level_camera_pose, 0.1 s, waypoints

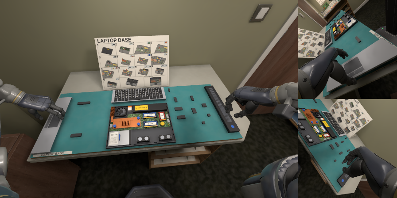R 314 388 271, 0 100 0, -50 0 86, 13, tips 15 33 125, 24 61 126, 6 61 125, -10 40 66, -22 39 60. L -471 522 334, 3 100 0, -100 3 -9, 85, tips 15 3 124, 23 -96 126, 6 -97 125, -10 -40 66, -21 -39 59. Base. Camera 1429, 0 76 65, 100 0 0
R579597318500600500450500586013t500500500i500500500m500500500r500500500l500500500 L382631333503600500400503491085t500500500i500500500m500500500r500500500l500500500 B500500500

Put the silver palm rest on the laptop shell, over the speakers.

R578597318500600500450500586014l501500499 L382631333503600500400503491084r500501500 B500500499
